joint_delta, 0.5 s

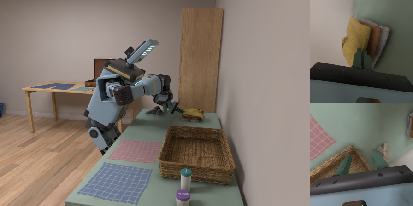R joints 122 65 -84 123 -80 83 -104, 434 -248 209, 14 24 -96, 27 92 27, 58. L joints 67 51 -74 128 -10 -71 172, 525 201 58, 90 -4 -42, -43 0 -91, 4. Torso joints 421. Base. Camera 582 -1668 622, -16 95 -25, 99 17 1

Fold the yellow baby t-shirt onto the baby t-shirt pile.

L458500541512490501478515 B500500500
